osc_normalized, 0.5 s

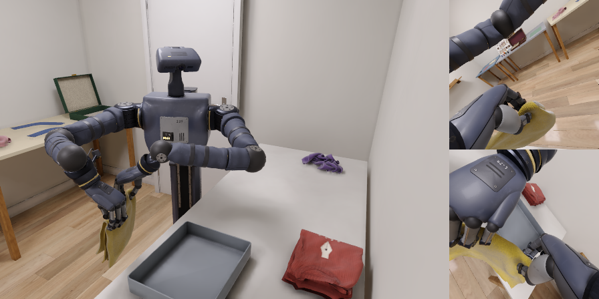R 600 -87 222, 0 -14 -99, -1 99 -14, 6, tips 17 40 122, 20 62 126, 3 60 126, -13 54 122, -28 55 109. L 459 -90 222, 0 -14 -99, -1 99 -14, 5, tips 19 -42 122, 21 -63 126, 3 -60 126, -13 -56 123, -28 -55 110. Base. Camera 1310 280 742, -93 -5 -36, -6 100 2

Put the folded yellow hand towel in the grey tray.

[-0.001, -0.003, 0.000, 0.000, 0.000, 0.000, 1.00, 0.000, 0.000, 0.000, 0.000, 0.000, 0.000, 0.000, 0.000, 0.000, 0.000, 0.000, 0.000, 0.000, -0.006, 0.000, -0.003, 0.001, 0.001, 0.000, 0.000, 0.000, 1.00, 0.000, 0.000, 0.000, 0.000, 0.000, 0.000, 0.000, 0.000, 0.000, 0.000, 0.000, 0.000, 0.000, 0.000, 0.000, 0.102, 0.008, 0.265]
